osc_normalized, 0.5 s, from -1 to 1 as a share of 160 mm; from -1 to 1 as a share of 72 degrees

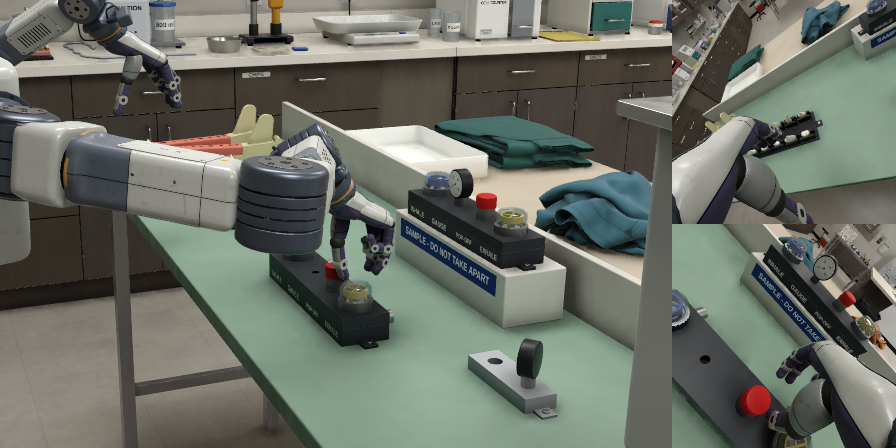R 562 -280 80, 0 0 -100, 100 -3 0, 40, tips 15 19 124, 23 74 125, 6 75 125, -10 40 66, -22 39 59. L 500 228 258, 0 0 -100, -100 0 0, 96, tips 15 12 123, 21 -106 124, 4 -106 125, -13 -107 122, -28 -104 102. Base. Camera -401 -1368 605, 61 73 -30, 77 -64 1

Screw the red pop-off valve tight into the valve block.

[-0.115, 0.166, -0.014, 0.000, -0.003, -0.026, 0.17, 0.000, 0.000, 0.000, 0.000, 0.000, 0.000, 0.000, 0.000, 0.000, 0.000, 0.000, 0.000, 0.000, 0.000, 0.000, 0.000, 0.000, 0.000, 0.000, 0.000, 0.000, -1.00, 0.000, 0.000, 0.000, 0.000, 0.000, 0.000, 0.000, 0.000, 0.000, 0.000, 0.000, 0.000, 0.000, 0.000, 0.000, 0.000, 0.000, 0.000]
